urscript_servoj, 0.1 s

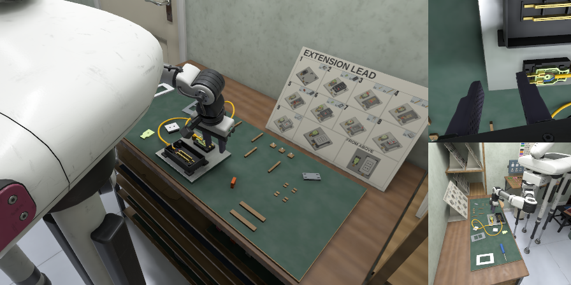R joints -47 101 85 138 -88 -84 -80, 582 -131 82, 22 -2 -97, 21 98 2, 38. Torso joints 553. Base. Camera -12 -348 636, 71 26 -65, 37 -93 2
servoj([-0.8214, 1.7703, 1.4899, 2.4137, -1.5393, -1.4575, -1.4021])
rq_move(167)
set_torso([0.553])
set_base([0.000, 0.000, 0.0000])

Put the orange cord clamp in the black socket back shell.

servoj([-0.7732, 1.7379, 1.4750, 2.3930, -1.6158, -1.4468, -1.0134])
